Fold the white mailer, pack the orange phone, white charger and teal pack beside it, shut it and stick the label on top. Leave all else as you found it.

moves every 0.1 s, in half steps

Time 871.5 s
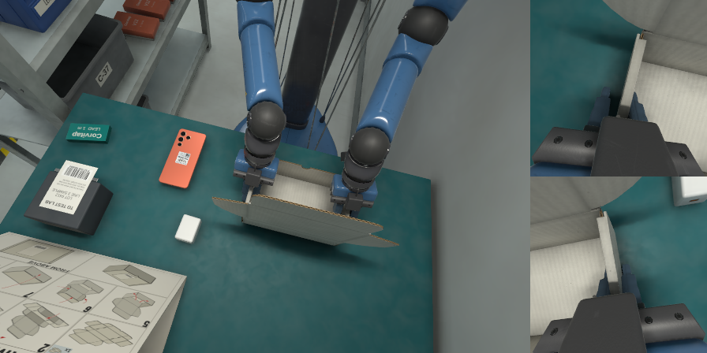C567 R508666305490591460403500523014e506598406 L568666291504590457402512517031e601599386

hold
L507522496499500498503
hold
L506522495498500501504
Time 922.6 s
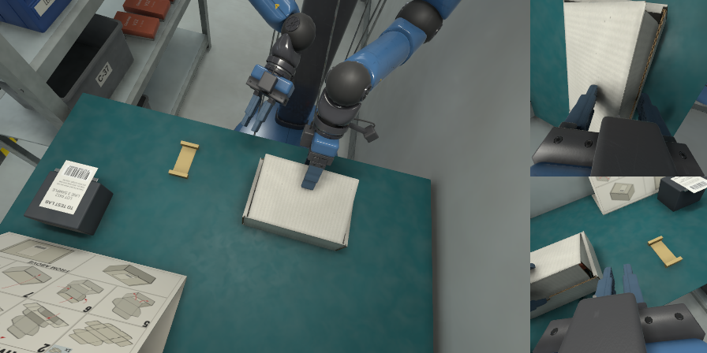C567 R506635338457555428414500551017e490597449 L542643312491594466524535590065e600600391

L504508512535500489500
L503514510531500490500
L502520509528500493500
R500500500 L502524506521500494500
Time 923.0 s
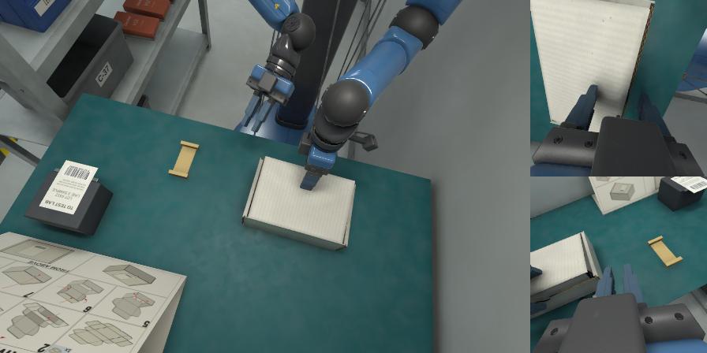C567 R506635338457555428414500551017e490597449 L542646314497599489526511596064e594597382

L503526503512500496500
L501520502
L500514500
L500508500
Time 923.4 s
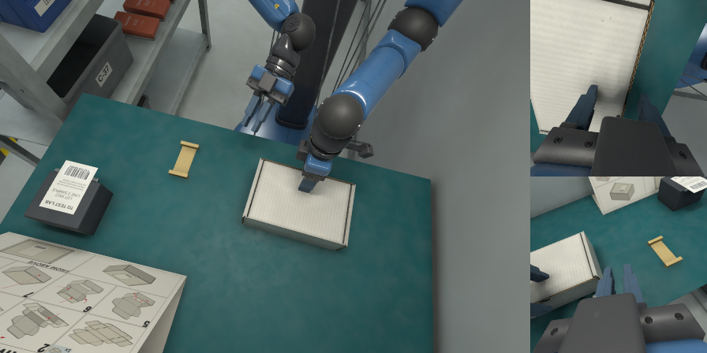C567 R506635338457555428414500551017e490597449 L542650314499600494526506596064e592597380

hold
hold
R470496501494506487500 L513470484503500500481
R439494501491514474500 L529442466503500500461
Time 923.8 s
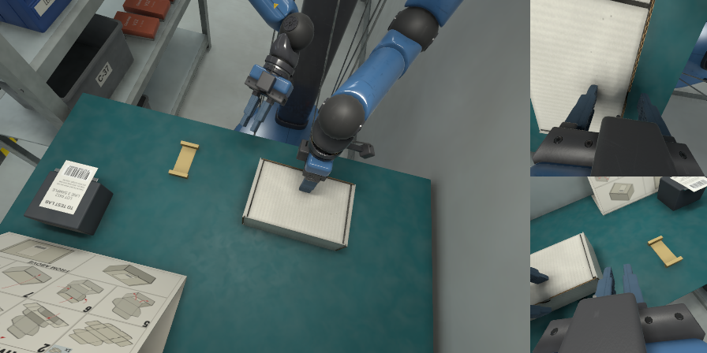C567 R503635338458555428415504552017e491596451 L544648313499600495526505596064e593597379

R419498496490516469500 L546450442502500499500
R412504490489516468500 L562476427502500499460
R408508485490518469500 L568490419503498500500
R404510480489518470500 L565494421502498499460
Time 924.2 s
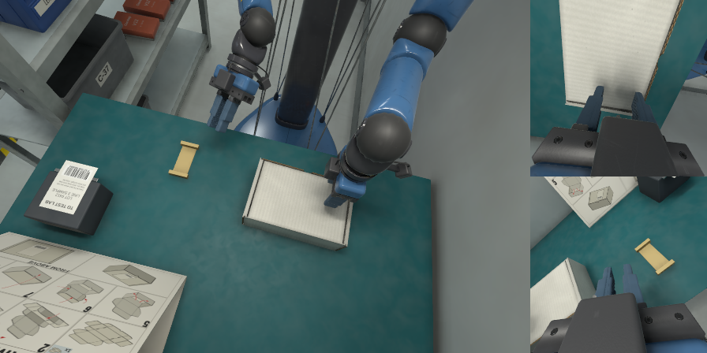C567 R484636336463560429426528562017e503595457 L556641298499600497525503597039e593594370

R401514480489518470500 L538498451500500497469
R400514481489518470509 L511498486
R401512483489518470500 L500498500
R401510486489518470517
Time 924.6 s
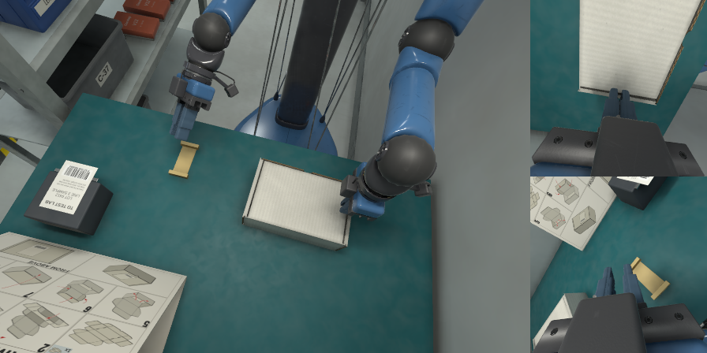C567 R462639331467561428444549567017e514598447 L561640292500600497525503597006e593592366

R402510484489516470500
R404510483489516470511
R405510485489518470500
R405510485490518469508
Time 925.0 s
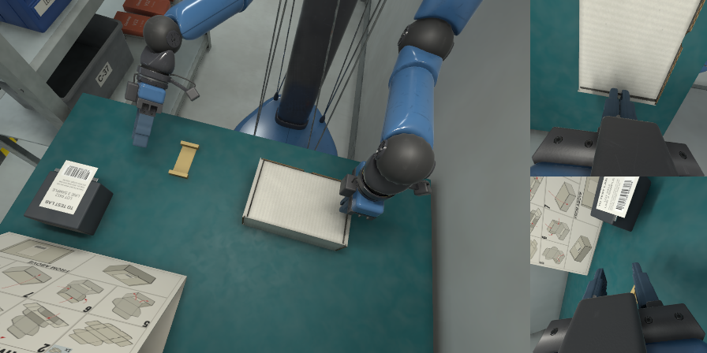C567 R441641328473562426466566567042e509600431 L561640292500600497525503597006e593592366

R406510486490518469500
R409510489489516470500
R416510489489516470500
R426510488490516469500
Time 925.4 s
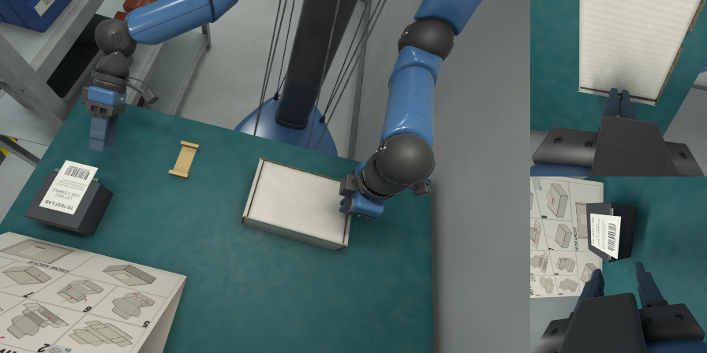C567 R420644325478561424492576564050e496600419 L561640292500600497525503597006e593592366

R446508490490518469500
R464506493490516472500
R482502497495510484500
hold
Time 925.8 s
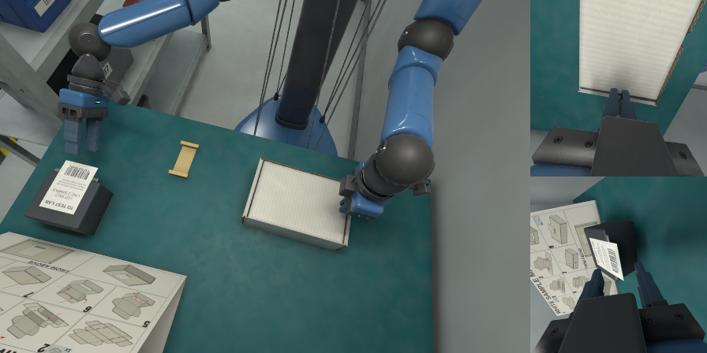C567 R411645323482560422514580558050e487598414 L561641292500600497525503597006e593592366

R501498502500500500500
hold
hold
R493510469
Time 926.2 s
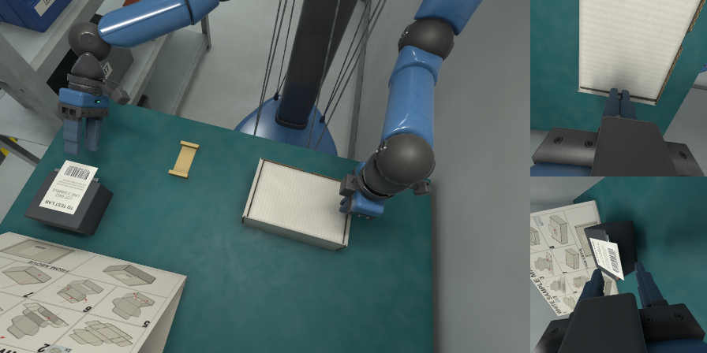C567 R411645323482560422514580558050e487598414 L561640292500600497525503597006e593592366

R486516442
R489514445
R493508467
R497502487
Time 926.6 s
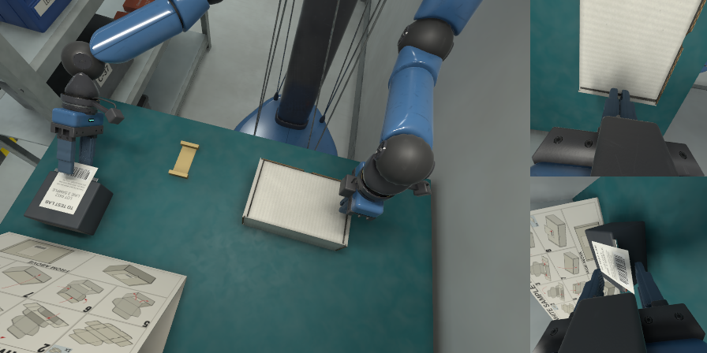C567 R409648313482560422514580558050e481596407 L561641292500600497525503597006e593592366

hold
R501498502
R500498500500500500460
R500500500500500500460
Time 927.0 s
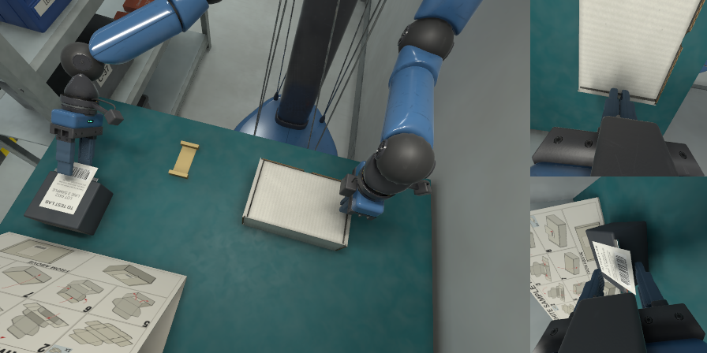C567 R409648312482560422514580558050e481596407 L561640292500600497525503597006e593592366

R500500500500500500460
R500500500
R499496496500500500464
hold
